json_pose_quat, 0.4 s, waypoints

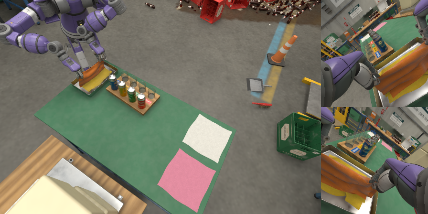R 513 -198 110, 9 3 -100, 93 35 9, 0, tips 11 42 122, 24 48 125, 5 63 125, -12 48 122. L 447 -18 110, 10 4 -99, -94 -34 -11, 0, tips 17 -31 123, 21 -44 123, 3 -45 124, -12 -47 122. Base. Camera 1466 -241 1035, -41 34 -85, 56 83 6
{"right": {"position": [0.513, -0.198, 0.110], "rotation": [0.026, 0.570, 0.820, 0.039], "gripper": 0.000, "thumb": [0.011, 0.042, 0.122], "index": [0.024, 0.048, 0.125], "middle": [0.005, 0.063, 0.125], "ring": [-0.012, 0.048, 0.122]}, "left": {"position": [0.447, -0.018, 0.110], "rotation": [0.046, -0.817, 0.574, -0.030], "gripper": 0.000, "thumb": [0.017, -0.031, 0.123], "index": [0.021, -0.044, 0.123], "middle": [0.003, -0.045, 0.124], "ring": [-0.012, -0.047, 0.122]}, "base": [0.000, 0.000, 0.000]}

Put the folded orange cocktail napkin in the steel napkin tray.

{"right": {"position": [0.537, -0.188, 0.085], "rotation": [0.042, 0.568, 0.819, 0.066], "thumb": [0.017, 0.058, 0.116], "index": [0.019, 0.035, 0.119], "middle": [0.005, 0.058, 0.123], "ring": [-0.012, 0.050, 0.121]}, "left": {"position": [0.471, -0.007, 0.085], "rotation": [0.073, -0.815, 0.573, -0.046], "thumb": [0.017, -0.049, 0.117], "index": [0.019, -0.035, 0.119], "middle": [0.004, -0.041, 0.122], "ring": [-0.012, -0.048, 0.122]}}
